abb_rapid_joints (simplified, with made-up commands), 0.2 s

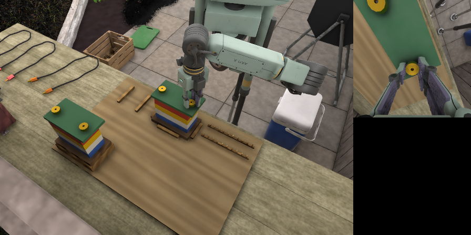R joints -52 108 54 125 53 106 52, 515 -92 179, 0 0 -100, -68 74 0, 24. Torso joints 616. Base. Camera 1076 -22 824, -59 -13 -80, -21 98 0
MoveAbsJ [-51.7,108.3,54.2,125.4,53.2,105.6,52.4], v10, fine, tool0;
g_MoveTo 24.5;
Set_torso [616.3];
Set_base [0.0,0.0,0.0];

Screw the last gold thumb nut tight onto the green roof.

MoveAbsJ [-51.4,107.6,53.9,125.4,53.3,106.3,82.3], v20, fine, tool0;
g_MoveTo 1.1;
Set_base [0.0,-0.1,0.0];
